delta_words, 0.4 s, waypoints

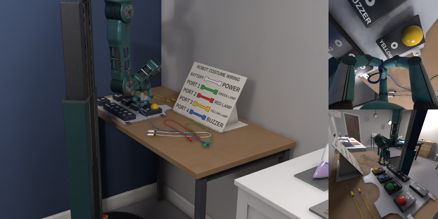R -115 762 2260, 0 100 1, 89 0 -46, 9, tips 0 -15 136, 8 5 133, -12 7 135. Base. Camera 825, 0 33 94, 100 0 0

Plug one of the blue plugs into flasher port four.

R left 51 up 2 near 31 cw 7 close 9t500503499i500500500m503497497 B501500500
